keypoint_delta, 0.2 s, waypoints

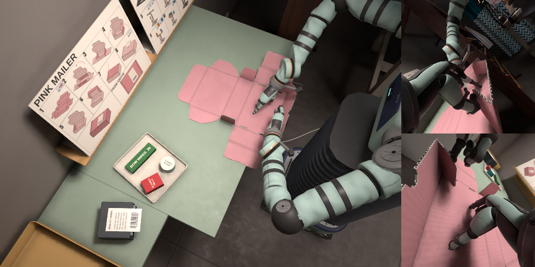R 270 1167 634, -2 100 -1, -81 -2 -59, 60, tips 12 -11 103, 13 87 105, 5 37 60. L 305 1107 552, 13 82 56, -19 57 -80, 27, tips 12 -12 90, 13 -67 92, 5 -36 63. Base. Camera 1178, 1 92 40, 100 -1 0

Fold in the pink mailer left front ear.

R503508502493501494500498500t501504501i500499500m500500500 L512507504503498503501503496t501499500i500500500m500500499 B499500500
